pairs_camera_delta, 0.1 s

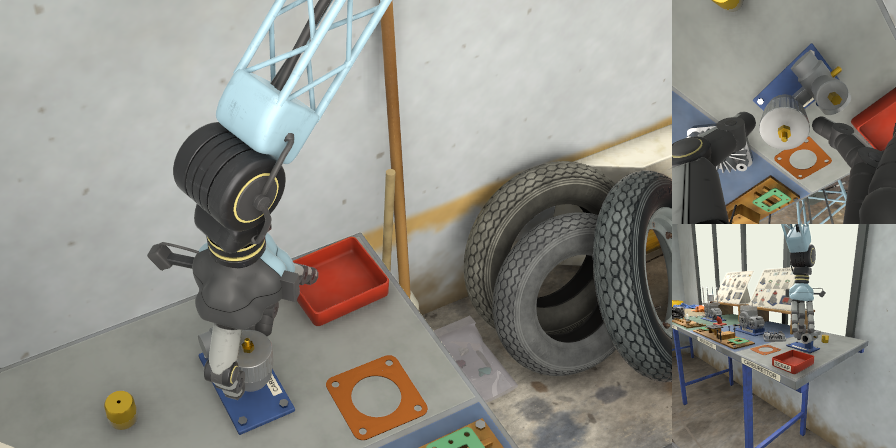R -101 147 1178, 1 70 72, 32 -68 66, 67, tips 0 -46 176, 30 124 158, 0 44 178, -30 124 158. Camera 1045, -1 -69 -72

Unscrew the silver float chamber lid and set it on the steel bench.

position x=+0 y=+0 z=-1 rotation rx=+0.1 ry=+16.7 rz=+17.3 grip=+1 thumb thumb_x=+0 thumb_y=+0 thumb_z=+0 index index_x=+0 index_y=+1 index_z=+0 middle middle_x=+0 middle_y=+0 middle_z=+0 ring ring_x=+0 ring_y=+1 ring_z=-1
